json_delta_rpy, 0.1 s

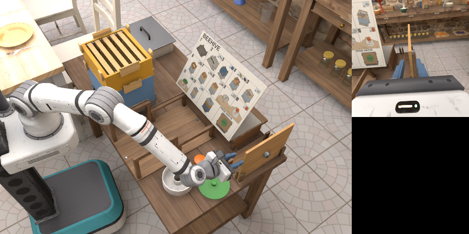R 692 -498 221, 91 13 -38, 15 -99 0, 31. Base. Camera 226 -966 1288, 25 56 -79, 91 -42 0

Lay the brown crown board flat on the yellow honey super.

{"arm": {"position": {"x": 3.2, "y": 0.7, "z": -1.2}, "rotation": {"roll": 0.2, "pitch": -0.1, "yaw": 0.0}}}
